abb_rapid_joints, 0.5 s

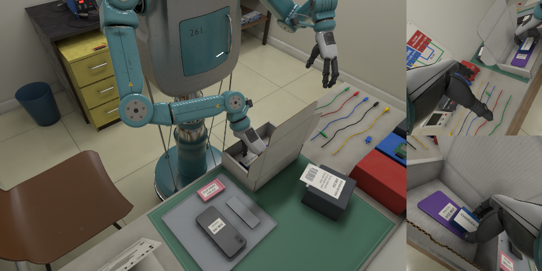R joints 40 21 -73 99 5 -77 72, 444 -52 39, 0 0 -100, 100 3 0, 41, tips 15 18 124, 21 73 125, 4 74 125. L joints 17 44 -7 133 48 -90 15, 406 258 232, 0 0 -100, -93 38 0, 96, tips 15 12 123, 21 -106 124, 4 -106 125. Torso joints 385. Base. Camera 783 -514 749, -55 41 -73, 61 80 0
T_ROB_R: MoveAbsJ [40.1,21.2,-73.0,98.6,5.4,-77.2,71.6], vmax, fine, tool0;
T_ROB_R: g_MoveTo 41.2;
T_ROB_R: Set_thumb [14.9,17.5,124.4];
T_ROB_R: Set_index [20.9,73.4,125.3];
T_ROB_R: Set_middle [3.8,74.0,125.4];
T_ROB_L: MoveAbsJ [16.7,43.9,-6.5,133.2,47.9,-90.2,15.4], vmax, fine, tool0;
T_ROB_L: g_MoveTo 96.0;
T_ROB_L: Set_thumb [15.1,12.0,123.1];
T_ROB_L: Set_index [21.2,-105.7,124.2];
T_ROB_L: Set_middle [4.1,-106.2,125.3];
Set_torso [385.2];
Set_base [0.0,0.0,0.0];

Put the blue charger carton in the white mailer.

T_ROB_R: MoveAbsJ [39.7,21.0,-73.1,97.7,4.9,-76.2,71.8], vmax, fine, tool0;
T_ROB_R: g_MoveTo 47.3;
T_ROB_R: Set_thumb [14.7,13.9,124.7];
T_ROB_R: Set_index [21.1,76.6,125.6];
T_ROB_R: Set_middle [3.7,77.4,125.6];
T_ROB_L: MoveAbsJ [16.7,43.9,-6.5,133.1,47.8,-90.1,15.4], vmax, fine, tool0;
